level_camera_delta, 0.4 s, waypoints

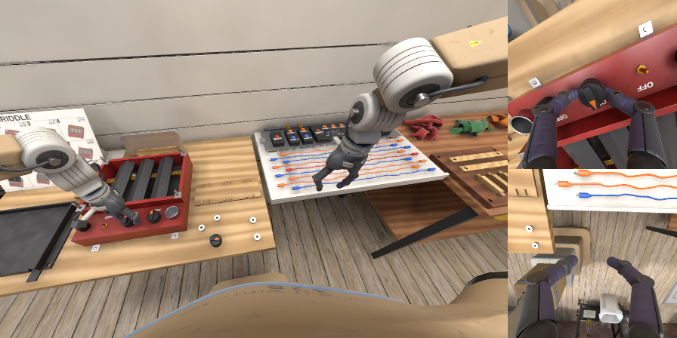R 220 407 274, 0 100 -1, 99 1 14, 45, tips 0 -31 146, 0 30 146. L -417 541 229, 1 100 -6, -97 2 23, 29, tips 0 22 144, 0 -23 145. Base. Camera 1456, 0 77 64, 100 0 0

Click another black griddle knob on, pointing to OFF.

R498500502500500500499t500500500i500500500 L499497501500500500485t500459476i500556458 B500500500
